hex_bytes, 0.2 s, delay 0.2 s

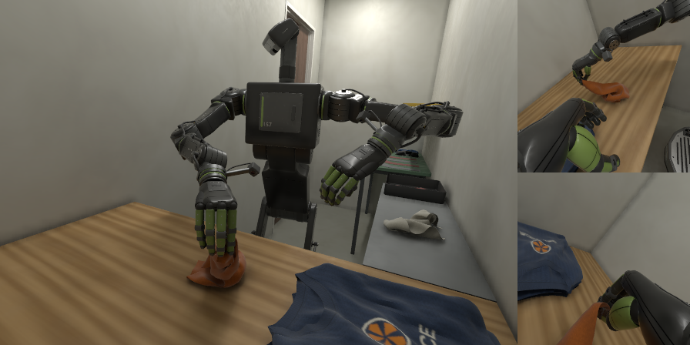R -50 263 465, 10 91 -40, 24 -41 -88, 0, tips 12 41 124, 22 48 125, 3 49 126, -13 47 122, -28 49 109. L 204 199 636, -14 95 28, 89 0 45, 60, tips 15 -9 125, 21 -84 126, 4 -84 125, -12 -84 121, -28 -87 109. Base. Camera 405, 1 23 97, 100 -4 0

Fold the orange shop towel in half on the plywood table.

81C819904800800800FF28008008008008008008008008008008008008008008008008008008008008005F3800800800800800800800800800800800800800800800800800800
